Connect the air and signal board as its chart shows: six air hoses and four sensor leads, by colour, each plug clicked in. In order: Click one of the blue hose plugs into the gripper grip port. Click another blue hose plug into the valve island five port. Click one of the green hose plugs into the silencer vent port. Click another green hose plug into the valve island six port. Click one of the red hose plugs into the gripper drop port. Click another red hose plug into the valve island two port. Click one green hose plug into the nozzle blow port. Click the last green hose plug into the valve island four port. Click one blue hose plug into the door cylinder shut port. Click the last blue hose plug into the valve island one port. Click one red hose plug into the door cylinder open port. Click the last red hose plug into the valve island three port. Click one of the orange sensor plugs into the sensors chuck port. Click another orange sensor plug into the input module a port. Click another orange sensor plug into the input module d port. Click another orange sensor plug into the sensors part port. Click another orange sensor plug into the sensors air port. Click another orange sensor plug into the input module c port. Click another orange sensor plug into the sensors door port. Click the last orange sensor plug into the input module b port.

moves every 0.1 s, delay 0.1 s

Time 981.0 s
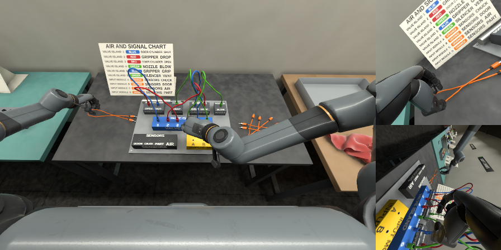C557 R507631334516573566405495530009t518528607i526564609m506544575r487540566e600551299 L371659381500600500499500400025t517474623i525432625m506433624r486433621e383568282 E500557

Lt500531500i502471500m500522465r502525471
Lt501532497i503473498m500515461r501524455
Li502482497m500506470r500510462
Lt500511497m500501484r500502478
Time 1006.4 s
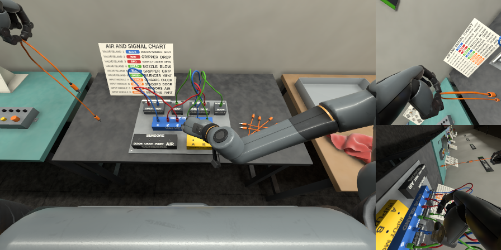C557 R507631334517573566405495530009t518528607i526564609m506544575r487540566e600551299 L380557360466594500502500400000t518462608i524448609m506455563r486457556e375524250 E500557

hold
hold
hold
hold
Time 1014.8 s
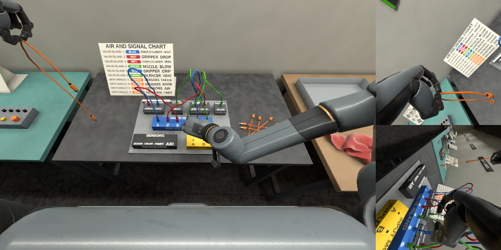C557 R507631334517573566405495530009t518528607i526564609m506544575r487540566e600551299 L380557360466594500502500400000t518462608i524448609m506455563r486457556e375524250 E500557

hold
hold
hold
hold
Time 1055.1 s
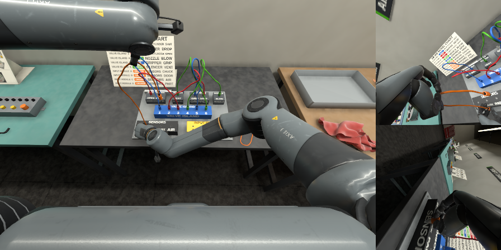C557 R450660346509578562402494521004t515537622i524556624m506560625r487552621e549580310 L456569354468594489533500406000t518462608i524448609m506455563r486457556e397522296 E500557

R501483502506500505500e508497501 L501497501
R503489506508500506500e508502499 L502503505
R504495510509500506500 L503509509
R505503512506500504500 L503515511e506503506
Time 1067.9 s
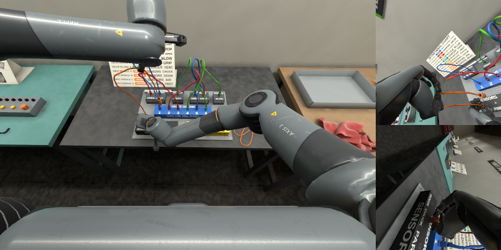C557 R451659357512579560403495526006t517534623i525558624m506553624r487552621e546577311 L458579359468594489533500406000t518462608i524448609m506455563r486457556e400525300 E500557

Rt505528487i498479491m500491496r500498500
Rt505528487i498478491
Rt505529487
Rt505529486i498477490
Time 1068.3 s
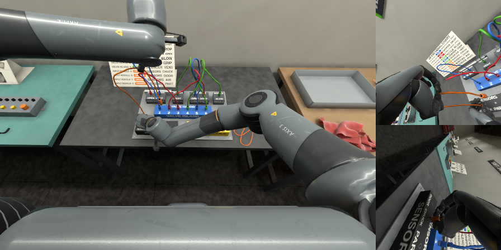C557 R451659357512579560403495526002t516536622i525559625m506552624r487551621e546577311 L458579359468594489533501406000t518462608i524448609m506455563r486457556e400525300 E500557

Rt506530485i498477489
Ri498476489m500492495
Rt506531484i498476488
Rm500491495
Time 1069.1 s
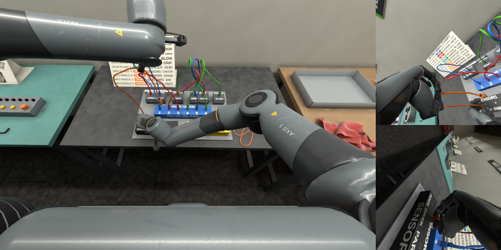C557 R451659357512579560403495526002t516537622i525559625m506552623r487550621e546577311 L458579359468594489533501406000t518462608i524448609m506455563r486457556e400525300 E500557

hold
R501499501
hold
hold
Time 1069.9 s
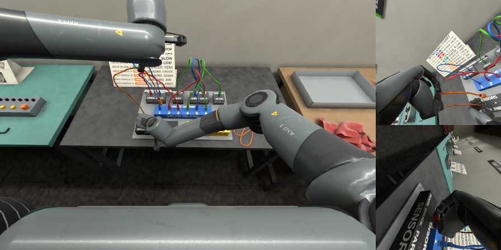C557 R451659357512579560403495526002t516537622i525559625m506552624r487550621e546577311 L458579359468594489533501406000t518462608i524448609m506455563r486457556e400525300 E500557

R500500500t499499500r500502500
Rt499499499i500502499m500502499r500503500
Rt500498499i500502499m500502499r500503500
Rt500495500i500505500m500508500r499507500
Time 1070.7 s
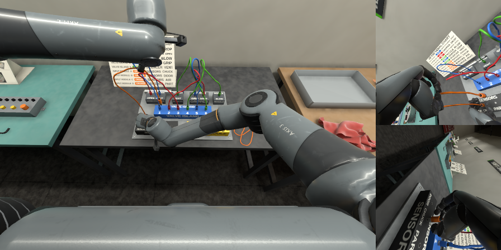C557 R451659357512579560403495526021t517528623i525567625m506565624r486562620e546577311 L458579359468594489533501406000t518462608i524448609m506455563r486457556e400525300 E500557

Ri500499500
Rr500501500
R500500498
R499500496
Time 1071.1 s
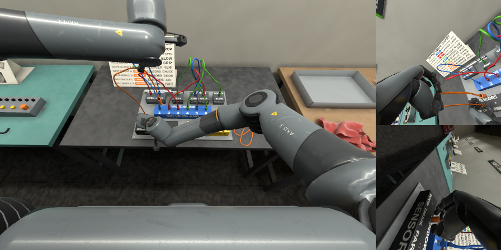C557 R451659357512579560403495526021t517528623i525566625m506566624r486565621e546577311 L458579359468594489533500406000t518462608i524448609m506455563r486457556e400525300 E500557

hold
R500499498
hold
hold
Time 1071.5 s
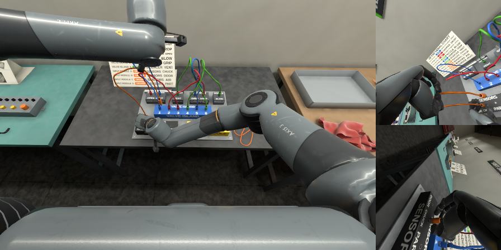C557 R451659356512579560403495526021t517528623i525566625m506566624r486566621e546577311 L458579359468594489533501406000t518462608i524448609m506455563r486457556e400525300 E500557

Rt500501500i500498500m500498500r500497500
Rt500504500i500496500m500496500r500494500
Ri500495500m500496500
R500500500i500495500m500496500r501494500
Rt500503500i500495500m500496500r501494500
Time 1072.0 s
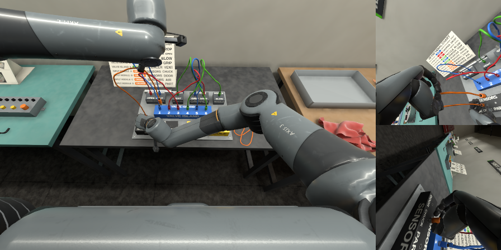C557 R451659356512579560403495526014t517531623i525562625m506562624r486560621e546577311 L458579359468594489533501406000t518462608i524448609m506455563r486457556e400525300 E500557

Ri500495500m500496500r501494500
Rt500503500i500495500m500495500r501494500
Rt500498500i500499500m500495500
Rt501512496i499493497m500497498r500499500
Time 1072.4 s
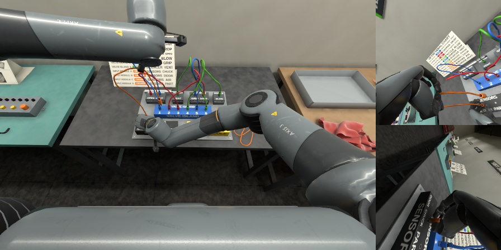C557 R451659356512579560403495526009t517532623i524557625m506558625r487553621e546577311 L458579359468594489533501406000t518462608i524448609m506455563r486457556e400525300 E500557

Rt503527490i499486494m500495497
Rt504533486i499484492m500494496
Rt504530487i499484493m500492496
Rt505530486i498481492m500489495r500499500
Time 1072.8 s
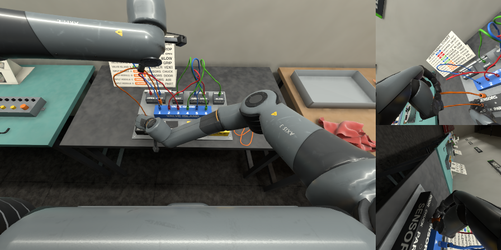C557 R451659356512579560403495526005t516536622i524557624m506559625r487553621e546577311 L458579359468594489533500406000t518462608i524448609m506455563r486457556e400525300 E500557

Ri498480491m500488494
Rt506530486
Rt506531485i498479490m500487494
hold
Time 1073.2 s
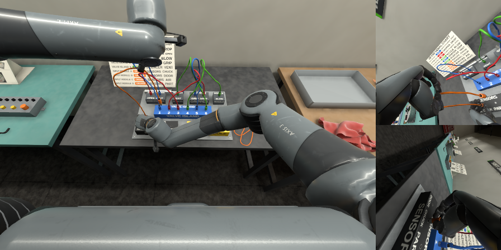C557 R451659356512579560403495526005t516537622i524556625m506559625r487552621e546577311 L458579359468594489533501406000t518462608i524448609m506455563r486457556e400525300 E500557

Rt506532484
Ri498478490
hold
hold
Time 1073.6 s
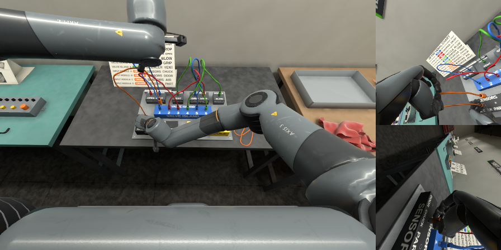C557 R451659356512579560403495526004t516537622i524556625m506559625r487552621e546577311 L458579359468594489533501406000t518462608i524448609m506455563r486457556e400525300 E500557

Rt503517495i499491496m500486492r499507500
Rt504519494
Rr499507500
Rm500488493r499507499
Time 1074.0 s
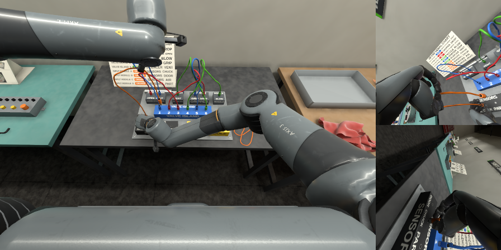C557 R451659356512579560403495526005t516535623i524556624m506558624r486558621e546577311 L458579359468594489533501406000t518462608i524448609m506455563r486457556e400525300 E500557

Rr499508499
Rt503519494m500488494r499509500
Rr499511501
hold
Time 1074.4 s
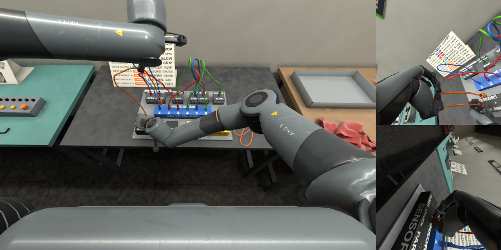C557 R451659356512579560403495526006t516535624i524556624m506558624r486567621e546577311 L458579359468594489533501406000t518462608i524448609m506455563r486457556e400525300 E500557

hold
hold
hold
R502502501500498507500
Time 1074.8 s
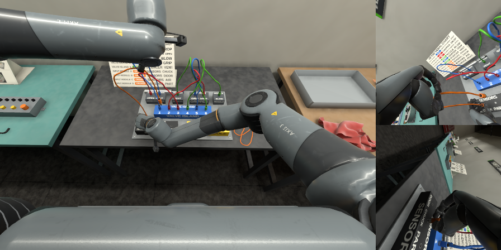C557 R451659356512579560403495526006t516535624i524556624m506557624r485573621e546577311 L458579359468594489533501406000t518462608i524448609m506455563r486457556e400525300 E500557

R505505501500496513500
R505506502497497508500e513508497
R502506504493499501500e499495502
R501506504495499503500e505505498
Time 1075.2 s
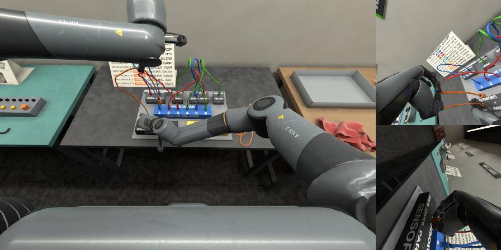C557 R451659356501582558404485523005t515535624i524556624m506557624r485573621e551581310 L458579360468594490533501406000t518462608i524448609m506455563r486457556e399525301 E500557

R503507501500498508500e516520490
R505509498505498507500e515526485
R504510497509499503500
R500510497509501497500
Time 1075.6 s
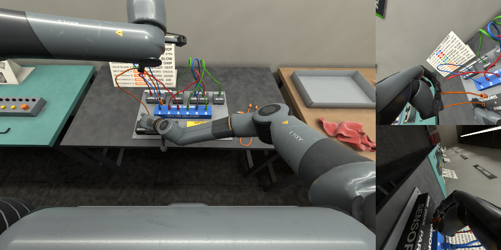C557 R452660356494580560405477520005t515535624i524556624m506558624r485573621e556585308 L458579360468594490533501406000t518462608i524448609m506455563r486457556e399526301 E500557

R497510498506503492500
R496509501499503490500
R497509503493503491500
R500509505490502496500
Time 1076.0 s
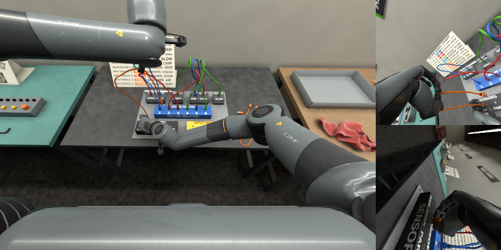C557 R451660356504577564404486522005t514535624i524555624m506558624r485573621e552586308 L458579360468594490533501406000t518462608i524448609m506455563r486457556e400525301 E500557

R503508505490500502500
R505506504493498507500
R507507502498497509500
R505509500503499504500
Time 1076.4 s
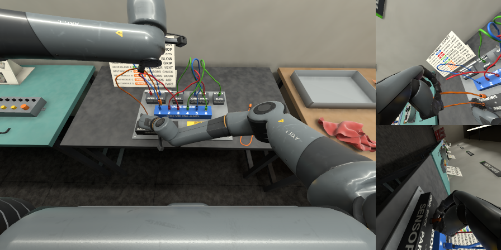C557 R452661356499583556404484523005t514535624i524555624m506558624r485573621e553584308 L458579359468594490533501406000t518462608i524448609m506455563r486457556e400525301 E500557

R502510499505501498500
R501510500504501497500
R502508500
R501504501499500499500
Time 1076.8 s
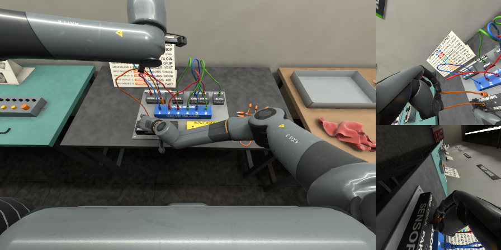C557 R452661356499579561404482521005t514535624i524556624m506559624r485573621e554588306 L458579360468594490533501406000t518462608i524448609m506455563r486457556e400525301 E500557

R501500501
R501500501
hold
hold
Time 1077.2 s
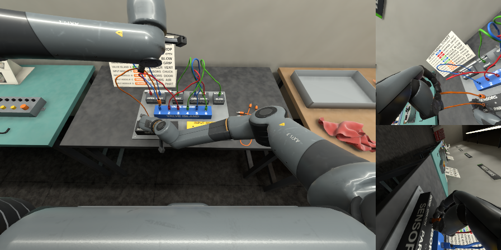C557 R452661356500580560404483522005t515535624i524556624m506559624r485573621e554587306 L458579359468594489533500406000t518462608i524448609m506455563r486457556e400525300 E500557

hold
hold
hold
hold
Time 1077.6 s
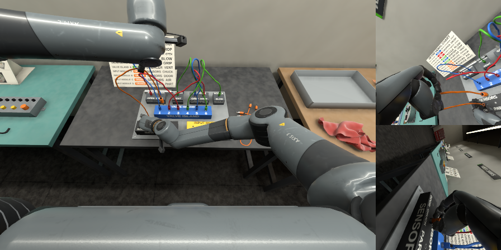C557 R452661356500580560404483522005t515535624i524556624m506559624r485573621e554587306 L458579359468594490533501406000t518462608i524448609m506455563r486457556e400525300 E500557

hold
hold
hold
hold
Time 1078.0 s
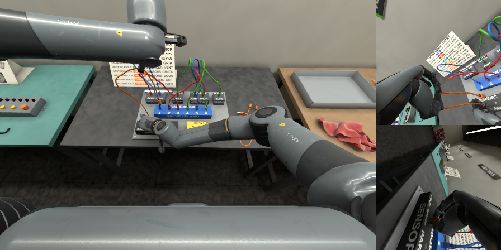C557 R452661356500580560404483522005t515535624i524556624m506559624r485573621e554587306 L458579359468594490533501406000t518462608i524448609m506455563r486457556e400525300 E500557

hold
hold
hold
hold
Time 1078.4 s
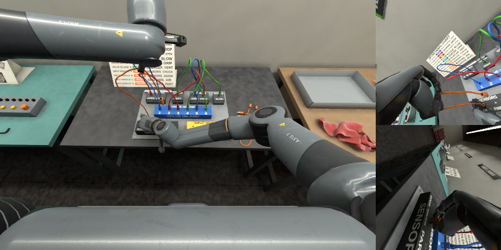C557 R452661356500580560404483522005t515535624i524556624m506559624r485573621e554587306 L458579359468594489533501406000t518462608i524448609m506455563r486457556e400525300 E500557

hold
hold
hold
hold
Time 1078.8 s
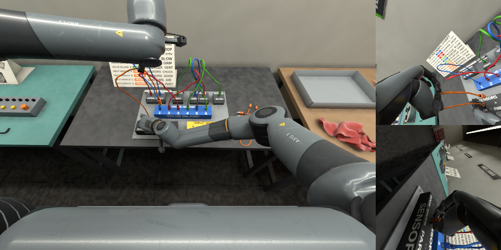C557 R452661356500580560404483522005t515535624i524556624m506559624r485573621e554587306 L458579359468594489533501406000t518462608i524448609m506455563r486457556e400525300 E500557

hold
hold
hold
hold
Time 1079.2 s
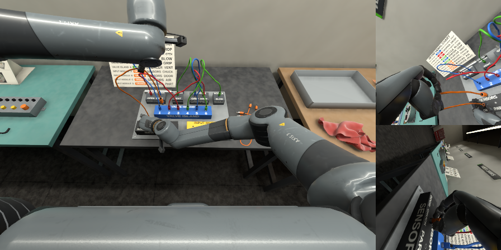C557 R452661356500580560404483522005t515535624i524556624m506559624r485573621e554587306 L458579359468594489533501406000t518462608i524448609m506455563r486457556e400525300 E500557

hold
hold
hold
hold
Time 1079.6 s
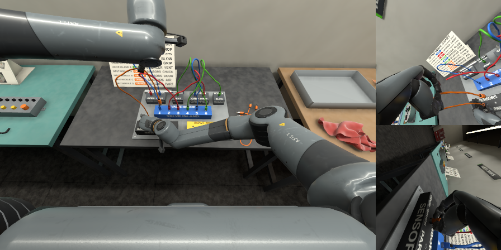C557 R452661356500580560404483522005t515535624i524556624m506559624r485573621e554587306 L458579359468594489533501406000t518462608i524448609m506455563r486457556e400525300 E500557

hold
hold
hold
hold
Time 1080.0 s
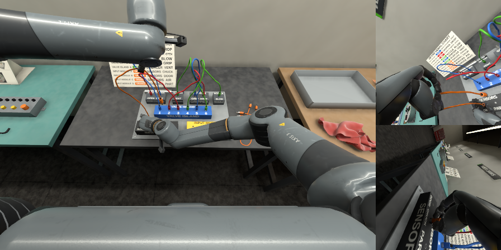C557 R452661356500580560404483522005t515535624i524556624m506559624r485573621e554587306 L458579359468594489533501406000t518462608i524448609m506455563r486457556e400525300 E500557

hold
hold
hold
hold
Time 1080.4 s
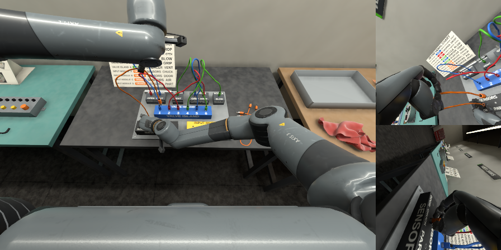C557 R452661356500580560404483522005t515535624i524556624m506559624r485573621e554587306 L458579359468594489533501406000t518462608i524448609m506455563r486457556e400525300 E500557

hold
hold
hold
hold
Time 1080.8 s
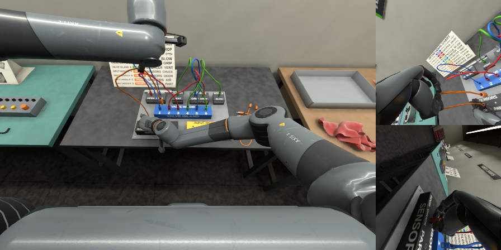C557 R452661356500580560404483522005t515535624i524556624m506559624r485573621e554587306 L458579359468594489533501406000t518462608i524448609m506455563r486457556e400525300 E500557

hold
hold
hold
hold
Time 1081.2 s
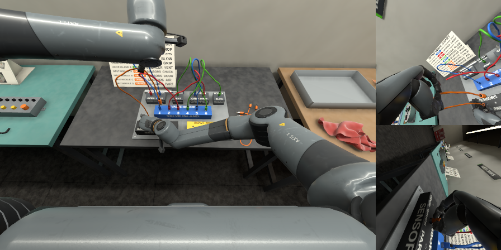C557 R452661356500580560404483522005t515535624i524556624m506559624r485573621e554587306 L458579359468594489533501406000t518462608i524448609m506455563r486457556e400525300 E500557

hold
hold
hold
hold
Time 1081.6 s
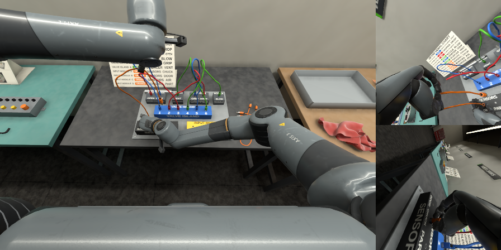C557 R452661356500580560404483522005t515535624i524556624m506559624r485573621e554587306 L458579359468594489533501406000t518462608i524448609m506455563r486457556e400525300 E500557

hold
hold
hold
hold
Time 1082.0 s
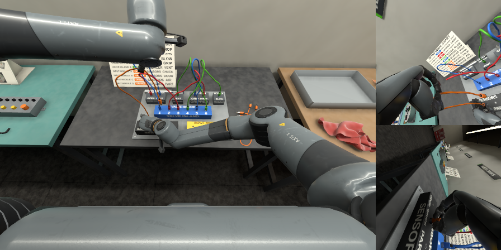C557 R452661356500580560404483522005t515535624i524556624m506559624r485573621e554587306 L458579359468594489533501406000t518462608i524448609m506455563r486457556e400525300 E500557

hold
hold
hold
hold
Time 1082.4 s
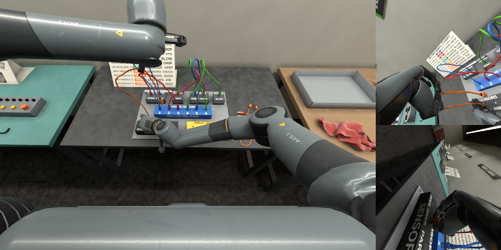C557 R452661356500580560404483522005t515535624i524556624m506559624r485573621e554587306 L458579359468594489533501406000t518462608i524448609m506455563r486457556e400525300 E500557

hold
hold
hold
hold
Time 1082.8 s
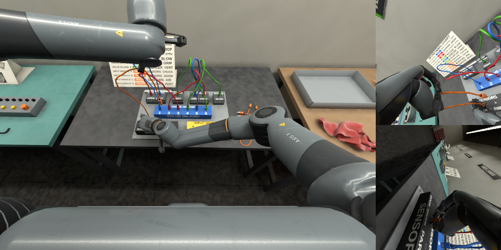C557 R452661356500580560404483522005t515535624i524556624m506559624r485573621e554587306 L458579359468594489533501406000t518462608i524448609m506455563r486457556e400525300 E500557

hold
hold
hold
hold
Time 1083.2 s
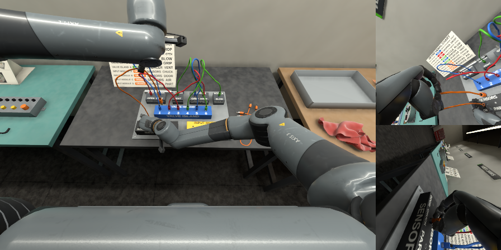C557 R452661356500580560404483522005t515535624i524556624m506559624r485573621e554587306 L458579359468594489533501406000t518462608i524448609m506455563r486457556e400525300 E500557

hold
hold
hold
R500500501t503511497i500495498m500492496r500505500
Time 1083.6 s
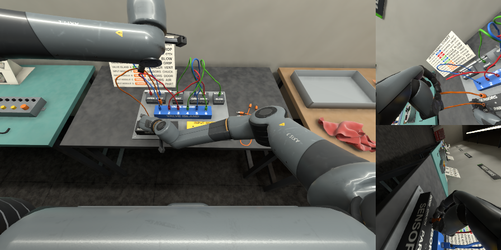C557 R452661356500580560404483522005t515535624i524556624m506559624r485573621e554587306 L458579359468594489533501406000t518462608i524448609m506455563r486457556e400525300 E500557

R501499501t500502500i500499500m500499500r500501500
Rt500499500i500501500m500501500
R500498500t500499500i500501500m500501500r500499500
R500496498t500498499i500502499m500502499r500501500e501496503
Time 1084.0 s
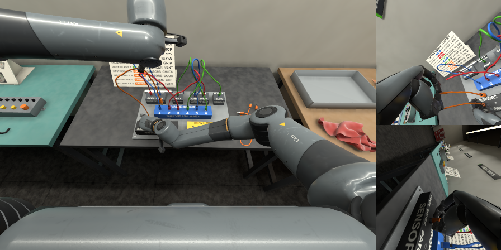C557 R452660356500580560404483522009t515534624i524558624m506560625r485575621e555586306 L458579359468594489533501406000t518462608i524448609m506455563r486457556e400525300 E500557

R500494494t500497500i500502500r500503500e502494504
R500491488t501493500i501508500m500507499r499507500
R500488484t501491500i501510501m500510500r499508500
R500486478m500507500r500504500
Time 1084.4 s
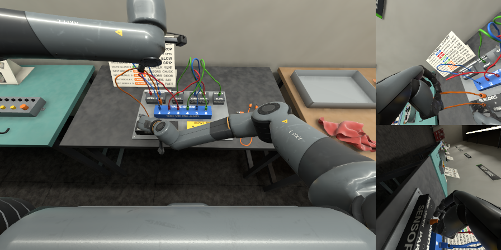C557 R452657352500580560404483522018t515529624i525562624m506565624r485580621e556584307 L458579359468594489533500406000t518462608i524448609m506455563r486457556e400525300 E500557

R501486473t501496499r500500499 L501501500
R505486471t501499500i500502500r500497500e510494502 L507504502499504500500
R510485472r500496500e513492503 L513508504498507501500
R520483478r500496500e521490502 L515509506498509501500
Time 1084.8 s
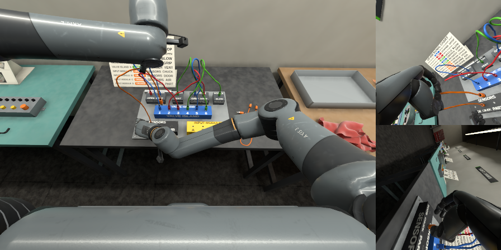C557 R454651341500580560404483522029t516524623i526569625m506570624r484581621e560582309 L460580360468594490529500404000t518462608i524448609m506455563r486457556e401526301 E500557

R530483485r500495500e530487501 L517510506498510501500
R537482492r500495500e536484499 L522514507497512501500
R540482496r500495500e539482496 L528518508496516501500
R536485498r500495500e534484494 L530520508496518501500
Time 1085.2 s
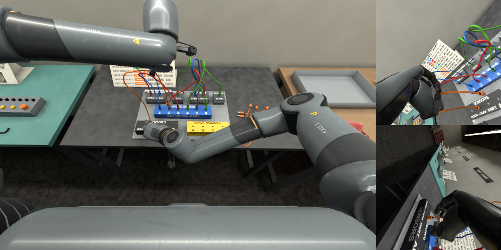C557 R467643335499580560404483521029t516524624i526569625m506570624r485575621e572577309 L468586363464593491513495401000t518462608i524448609m506455563r486457556e405528305 E500557

R529489499r500496500e527486494 L529520507497518502500
R529490502501501498500e524485494 L528521505497518502500
R532491504502503496500e524484493 L528521504497517502500
R534491505502503496500e524484491 L528521502497517502500
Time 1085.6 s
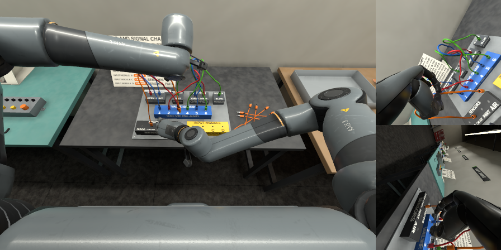C557 R481637335501579561404484522029t516524624i526569625m506570624r485570621e585570306 L481595366459591496486490402000t518462608i524448609m506455563r486457556e412532310 E500557

R535491506502503496500e524483490 L527521501498518502500
R536491506502503495500e522482489 L525519500498517503500
R535491505503503495500e522481488 L521517499498514503500
R535491505503503496500 L517514500499511502500
